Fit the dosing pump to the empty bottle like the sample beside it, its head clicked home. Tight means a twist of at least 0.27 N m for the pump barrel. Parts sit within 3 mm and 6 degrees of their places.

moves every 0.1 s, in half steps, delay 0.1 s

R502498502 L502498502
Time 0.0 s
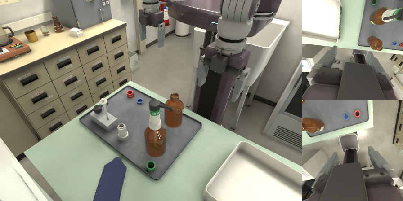C541 R495591448500600501427500568094e508470474 L541587358500600500427500568094e567479398

B502504500
B508515500
B516529500
B522540499
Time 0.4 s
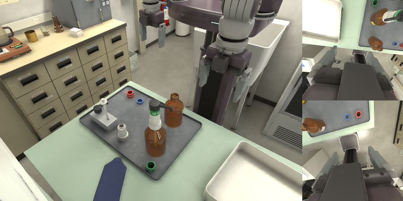C541 R496591444501600500427501568094e511470467 L543586354500600499427501568094e569479391

B525544499
B523542500
B518533500
B510520500
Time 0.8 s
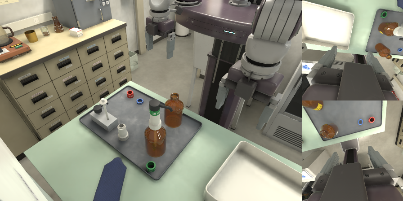C541 R504591420500600502427499568094e517470448 L550588330500600501427499569094e575479373

hold
hold
hold
hold
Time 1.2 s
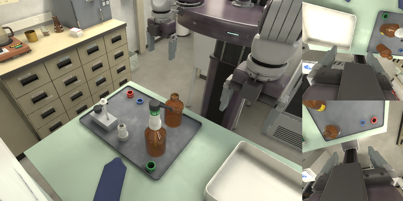C541 R504591423500600500427500569094e517470447 L550586333500600499427500569094e576478371

hold
hold
hold
hold
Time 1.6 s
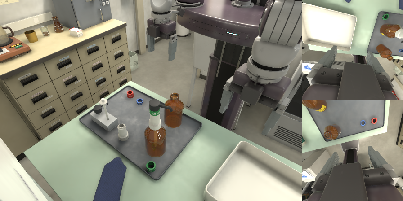C541 R504591420500600501427499568094e517470447 L550587330500600500427500569094e575479371

hold
hold
R485504493500500500460 L494510487493500503500
R469508482500500500460 L487524471486500508500
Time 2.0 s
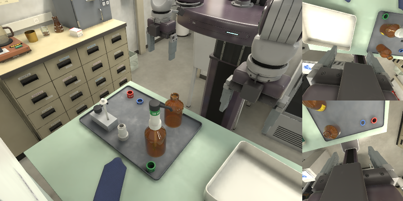C541 R504591421500600501427500568094e518470447 L550587331500600499427500569094e576479371

R448512470500500500460 L481532458479500515500
R431516465500500500482 L479534449472500517500
R422518461 L480530452468498519500
R418520459498502502500 L485528457466498520500
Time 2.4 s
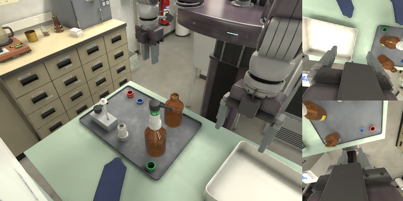C541 R489595413501600501427500568036e508477441 L545595320488597480426505568094e574484367

R418520459 L490528466466500520500
R418520459 L494530475466504520500
R416520456 L492530488470514517500
R416520456 L485528503477524512500
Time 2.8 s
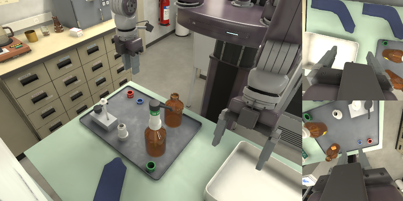C541 R471600403501600501428500569036e497487435 L543602314474588460428511569094e574489364

R416520456 L476526518482532509500
R416520456 L473524528486536510500
R422518459 L471522535490536508500
R431516465499502504500 L471520539494536509500
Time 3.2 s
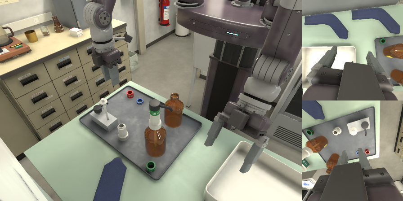C541 R456604394501600501428500569036e490497432 L538607318460582458444514582094e573494362

R450512475 L469520545496536511500
R469506482498500502500 L471522550496536511500
R485502491 L474522554498536512500
L475522560500538512500
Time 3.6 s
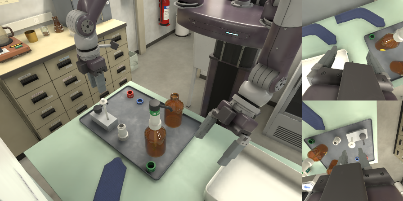C541 R446606389501600500428500570036e485507429 L531613327445577468467515593094e572500359

L476520563502536513500
L480522565503536515500
L483522570503536515500
L485522572503536515500
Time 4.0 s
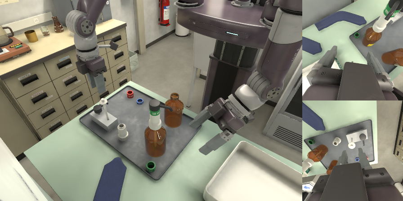C541 R446606389500600500428500570036e484508429 L526618343430571488495511599094e571509356

L488522575505536515500
L494522580507534516500
L499522583509534516500
L501522582511534516500
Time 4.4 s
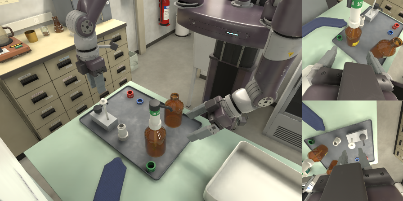C541 R446606389500600500428500570036e484508429 L524623359423562511519507598094e570518354

L505522582511532518500
L509524583513530519500
L514524580513530517500
L515520572513526517500
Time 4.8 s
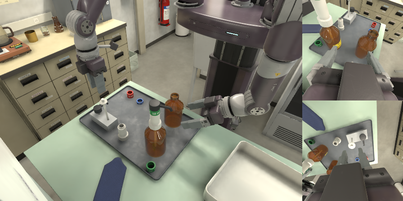C541 R446606389500600500428500570036e484508429 L525629377421550534541502591094e569531352

L514514555512520512500
L509510538507514507500
L505504519503506505500
hold
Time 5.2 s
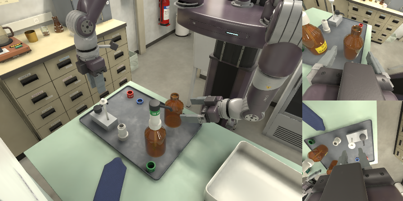C541 R446606389500600500428500570036e484508429 L527631385422542545550500586094e569539352

L502498502500500500500
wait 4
R502496502
hold
hold
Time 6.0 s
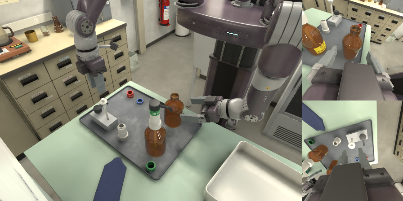C541 R446606389500600500428500570036e485507429 L527631385422542546550500586094e569539352

hold
R504514503 L486506508
R508532503 L469518517
R508550503 L455526526
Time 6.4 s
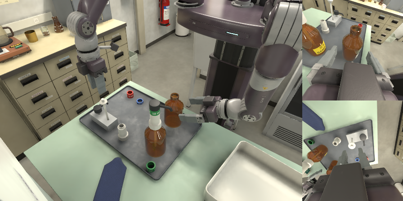C541 R446608389500600500428500570036e484508429 L525632386422542546550500586094e568539353

R506560501 L448528531
R504550501 L454524528
R502532500 L468516521
R504514503 L486508512
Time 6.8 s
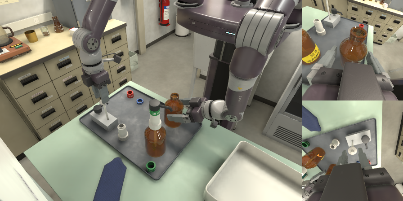C541 R447620389500600500428500570036e483516427 L514638392422542546551500586094e558545360

hold
hold
R502498500
hold
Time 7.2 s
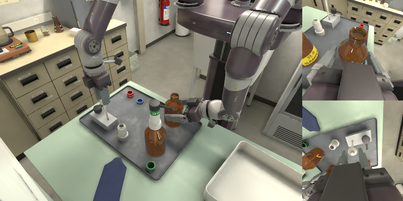C541 R447621389500600500428500570036e483517427 L513639393422542546550500586094e556546362

hold
hold
R502498502500500500474 L502498502500500500479
hold
hold
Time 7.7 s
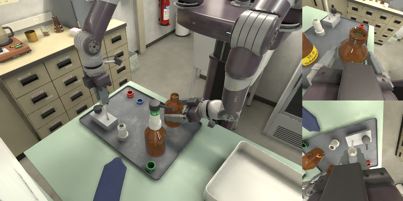C541 R447621389500600500428500570011e483517427 L513639393422542546550500586077e556546362

R502498500500500500497
hold
L502498502500500500494
R502496502
R502484502
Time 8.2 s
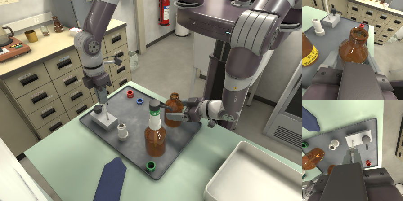C541 R447621389500600500428500570011e483517427 L513639393422542545550500587077e556546362

R502470502
R502452502
R508436503
R534430502500498500500
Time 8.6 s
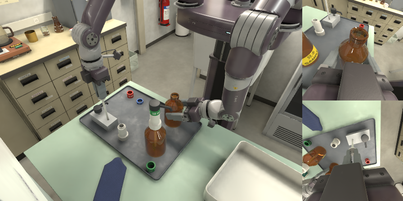C541 R447614389500600500428500570011e484513428 L513639393422542546550500586077e556546362

R562434503500496500500
R581440504500496500500 L502498500
R587444504
R591448504502498498500
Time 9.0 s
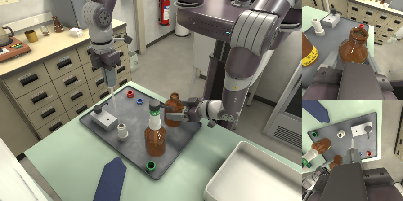C541 R460600389499600499427500568011e492498430 L513639393422542546550500586077e556546362

R591450504
R593452505500498498500
R593452505500498498500
R593454505500498498500
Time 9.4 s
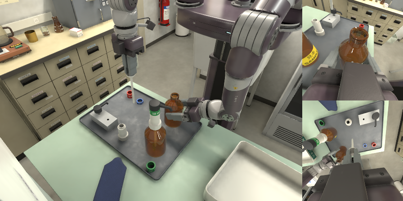C541 R482588390499600500426500567011e507482433 L513639393422542546550500586077e556546362

R593456505500498498500
R595456505500496498500
R593458505
R584464505
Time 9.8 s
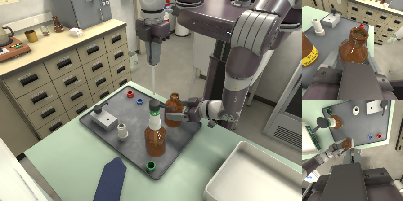C541 R499580391499600499424500565011e517475437 L513639393422542546550500586077e556546362

R574470505502498498500
R556480504
R542490504500498498500
R528496503
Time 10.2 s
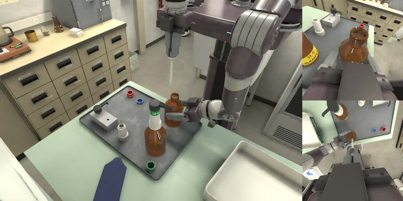C541 R512575391499600500424499565011e525470441 L513639393422542546550500586077e556546362

R520502504500498498500
R512504502
R506504501500498500500
hold
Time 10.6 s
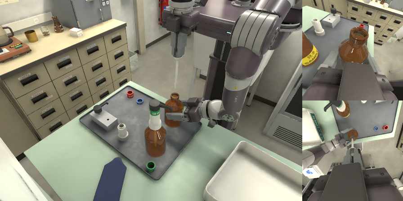C541 R516575392500600500423500563011e527470441 L513639393422542546550500586077e556546362

R502500502
hold
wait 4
R501518508
R500540512
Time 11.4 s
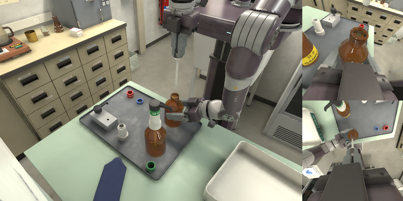C541 R516576391500600500423500563011e527470441 L513639393422542546550500586077e556546362

R500564510
R501582506
R501592504
R502594502
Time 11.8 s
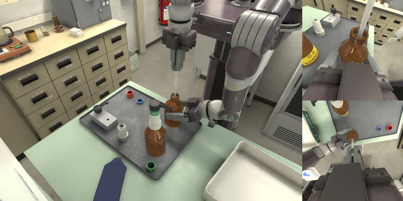C541 R516594393500600501423499563011e525479431 L513639393422542546550500586077e556546362

R502590502
R500584502
R501568504
R502550502
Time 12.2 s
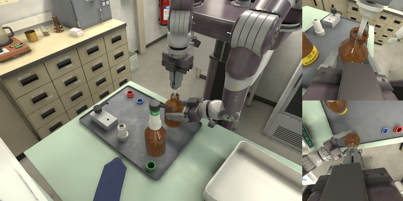C541 R516610393500600501423499563011e523489423 L513639393422542546550500586077e556546362

R502536502
R500524502
R500512502
hold
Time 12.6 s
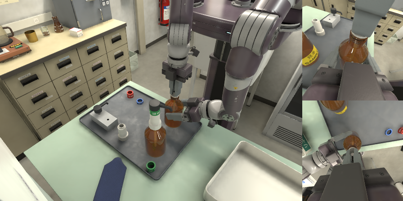C541 R516618393500600500422500563011e522495419 L513639393422542546550500586077e556546362

hold
R499502504500500500540
R499502504500500500540
R499502504500500500536
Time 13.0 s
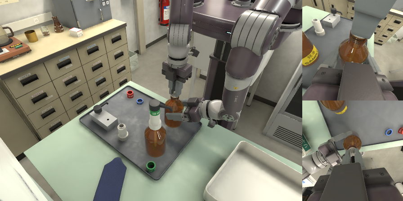C541 R516618393500600500422500563032e522496419 L513639393422542546550500586077e556546362

R502498502
R502490502
R502476502
R498468502500494500500
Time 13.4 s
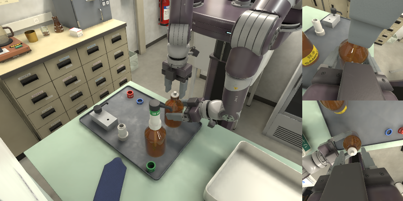C541 R516617393500600500422500563053e522496419 L513639393422542546550500586077e556546362

R494466499500482500500
R485472495500472500500
R471478491500468500500
R454490486500466500500
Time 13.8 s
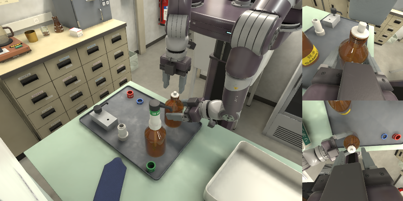C541 R513610392500600500412500548053e521491423 L513639393422542546550500586077e556546362

R439502479500464500500
R426514472500466502500
R416524471500468502500
R410530468500470502500
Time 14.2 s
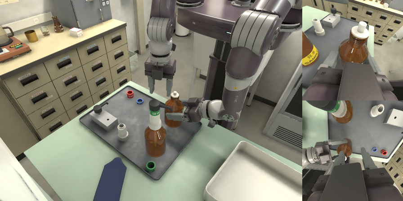C541 R497613386500600500403500524053e511497421 L513639393422542546550500586077e556546362

R410534468500472502500
R410538468498474502500
R412540468498472502500
R418542469500470502500
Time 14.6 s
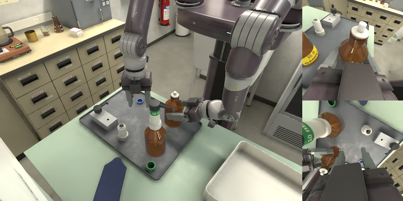C541 R478621378501600500400501503053e500511418 L513639393422542546550500586077e556546362

R424542472500468502500
R439540479498466502500
R458534486497468504500
R477526492497474504500
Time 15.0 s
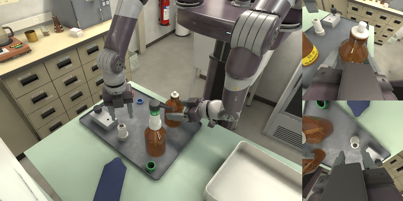C541 R465630373501600501402501479053e493527417 L513639393422542546550500586077e556546362

R491516496498482502500
R498506500500488502500
R500502502
hold
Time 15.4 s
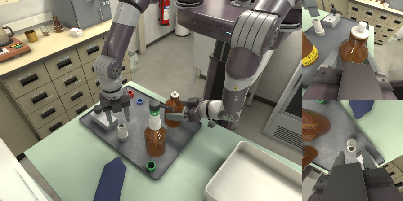C541 R463632372500600500405500469053e493530417 L513639393422542546550500587077e556546362

hold
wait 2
R506514501
R508532501
R508548503
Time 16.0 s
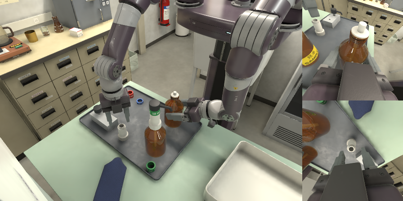C541 R464635372500600500405500469053e493533416 L513639393422542546550500587077e556546362

R504552503
R502546502
R501534504
R501522504
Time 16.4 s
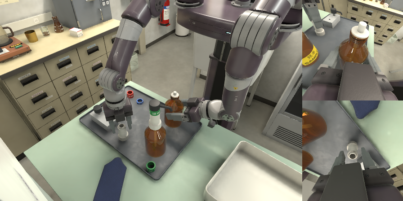C541 R464645372500600501405500469053e493543416 L513639393422542546550500586077e556546362

R502514502
R502510500
R502506502
R502502502
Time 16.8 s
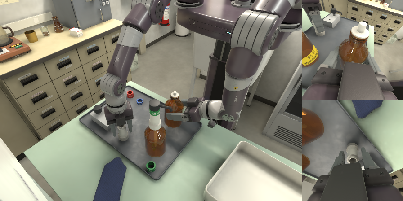C541 R464649372500600500405500469053e493546417 L513639393422542546550500586077e556546362

hold
hold
hold
hold
R502498502500500500476
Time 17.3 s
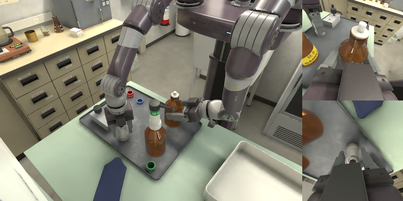C541 R464649372500600500405500469053e493547417 L513639393422542546550500586077e556546362

hold
hold
hold
R502490502
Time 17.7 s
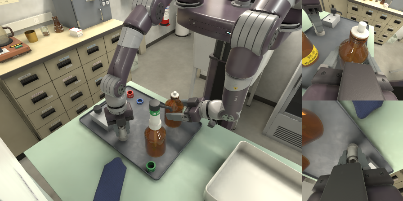C541 R464649372500600500405500469032e493547417 L513639393422542546550500586077e556546362

R502478502
R504466503498494500500
R505460505500482500500
R513456508500470500500
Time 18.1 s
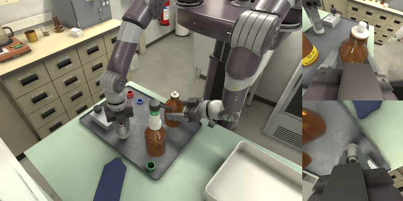C541 R464644372500600499406499466032e493542416 L513639393422542546550500586077e556546362

R526448511500464500500
R540438515500464500500
R553432520502462498500
R564428526502462498500
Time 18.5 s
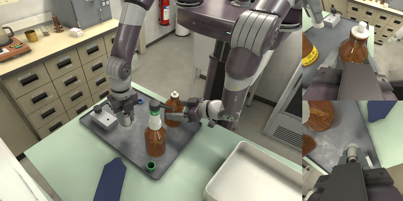C541 R471633375499600499418499443032e495527416 L513639393422542546550500586077e556546362

R572426529502464500500
R578426530502468500500
R582430531502470498500
R583432533502470498500
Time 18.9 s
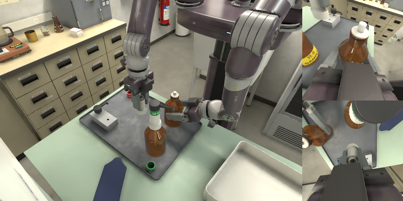C541 R488616382499600499437499422032e507502419 L513639393422542546550500586077e556546362

R585432534500468498500
R585438534500466498500
R581444533502464498500
R572456529502462498500
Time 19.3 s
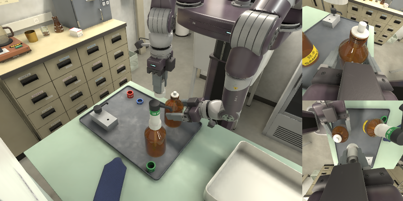C541 R504604388499600499456499410032e515490424 L513639393422542546550500586077e556546362

R563470524502462498500
R549486519500464498500
R536500515500466500500
R523508508500470500500
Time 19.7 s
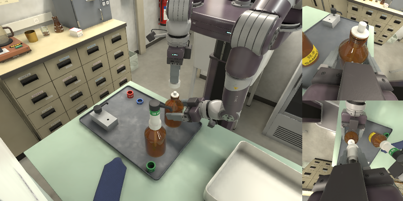C541 R516599392500600499482499402032e524483429 L513639393422542546550500586077e556546362

R513512504500478500500
R506510503500486500500
R504508503500490500500
R501506504500492500500
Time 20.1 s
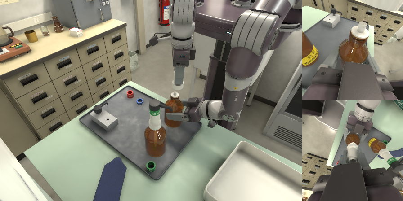C541 R518602393500600500498500400032e525484428 L513639393422542546550500586077e556546362

hold
R502500502500498500500
R502500502
hold
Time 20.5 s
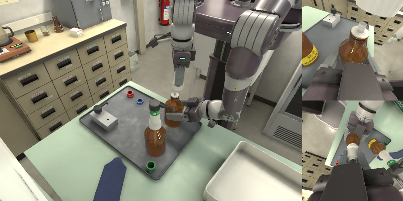C541 R518602393500600500500500400032e525484427 L513639393422542546550500586077e556546362

hold
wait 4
R489510502500500488500
R480522500500500478500
R478532500499500469500
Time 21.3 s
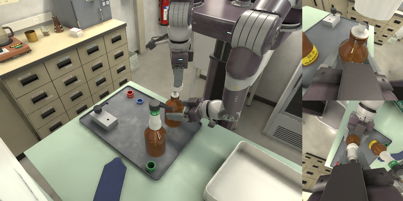C541 R516605393508600501500501400032e521487426 L513639393422542546550500586077e556546362

R484536501497500469500
R491528503498500479500
R500518502
R506508503
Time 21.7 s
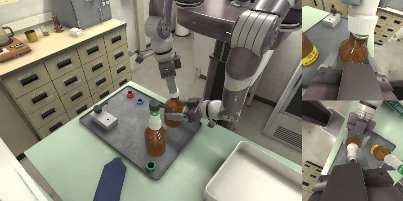C541 R514611393524597500500500400032e513493424 L513639393422542546550500586077e556546362

R510502502
R510502502500500510500
R508504503500500522500
R508506503501500531500
